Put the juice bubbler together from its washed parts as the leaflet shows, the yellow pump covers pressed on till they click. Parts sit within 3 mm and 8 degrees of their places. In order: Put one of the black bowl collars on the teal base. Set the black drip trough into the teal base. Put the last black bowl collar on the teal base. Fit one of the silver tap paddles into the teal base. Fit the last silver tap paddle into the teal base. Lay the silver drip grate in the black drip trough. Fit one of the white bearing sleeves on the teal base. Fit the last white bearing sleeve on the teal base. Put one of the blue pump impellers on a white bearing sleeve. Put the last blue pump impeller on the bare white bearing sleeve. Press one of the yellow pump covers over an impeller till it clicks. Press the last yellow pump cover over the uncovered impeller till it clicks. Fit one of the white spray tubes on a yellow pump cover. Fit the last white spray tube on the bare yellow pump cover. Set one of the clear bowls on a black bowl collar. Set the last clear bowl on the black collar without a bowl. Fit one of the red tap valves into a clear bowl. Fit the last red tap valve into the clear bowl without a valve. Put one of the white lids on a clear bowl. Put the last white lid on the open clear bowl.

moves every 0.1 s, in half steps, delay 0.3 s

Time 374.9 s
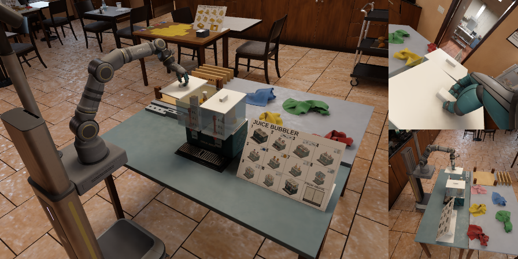C533 R480650586510598514579501438014t513527605i518553605m504553606e394610542

R524520485
R513514491500498498500
R505510495
R502506498
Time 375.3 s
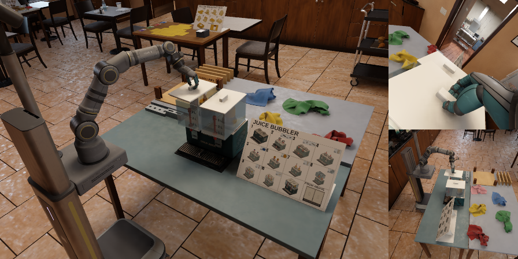C533 R489653581509599514580501441013t514527605i518553605m504552605e399612542

hold
hold
hold
hold
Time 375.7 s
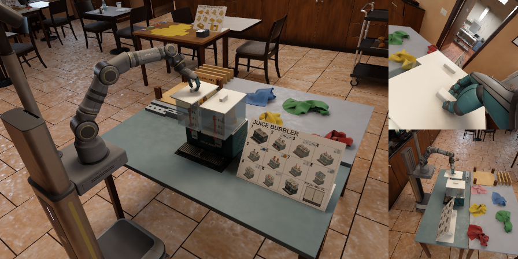C533 R490654581510598515581501441013t514527605i518553605m504552605e399612542

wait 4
R505504511500498502500
R511510525500496504500
R519518542501494508500
R522524551501492508500
R521524547501492508500
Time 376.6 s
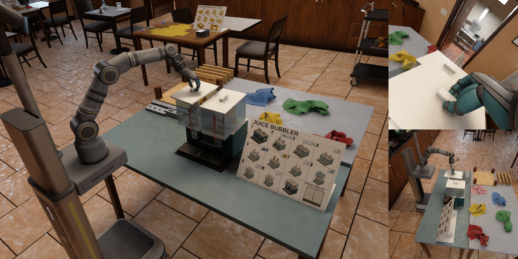C533 R490655581509599514581501441013t514527605i518553605m504552605e400613543

R516520536499494506500
R510516519
R503514508
R504510500
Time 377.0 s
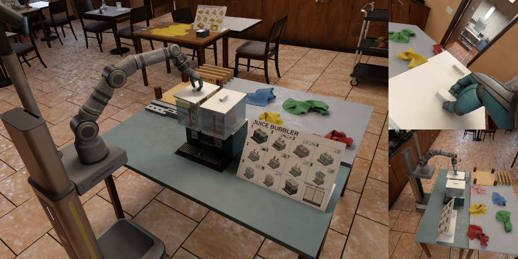C533 R493659589504599515583505445013t514527605i518553605m504552605e406621548

R506504501
R508502499
R508500501500500498500
R504504500501500494500
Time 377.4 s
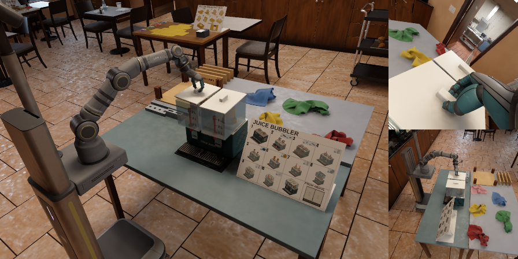C533 R494661591503599514584506445013t514527605i518553605m504552605e408623549

R500506500501500492500
R496508500499500492500
R496506500499500492500
R496506500
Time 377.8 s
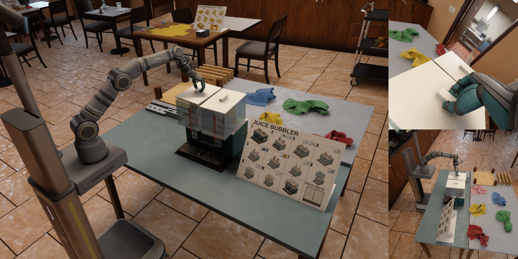C533 R495662591505599515584504445013t514527605i518553605m504552605e407623549

R496504498500500496500t500508498i500496499m500495498
R496504498t500503499i500499499m500498499
R498502498500500498500t500499500i500501500m500501500
Rt500499500i500502500m500502500
